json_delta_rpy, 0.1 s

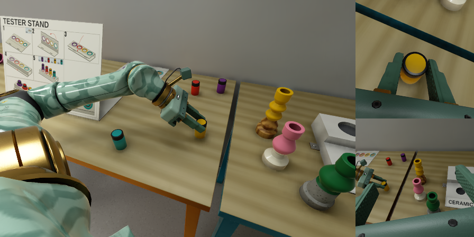R 427 -95 381, 65 69 -31, 74 -67 4, 110. L 491 294 52, 51 -57 -64, -75 -66 -1, 33. Base. Head 49 41. Camera 200 63 392, 50 56 -66, 75 -66 0

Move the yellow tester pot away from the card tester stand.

{"left": {"position": {"x": -6.1, "y": 3.8, "z": 12.1}, "grip": 0.26}}
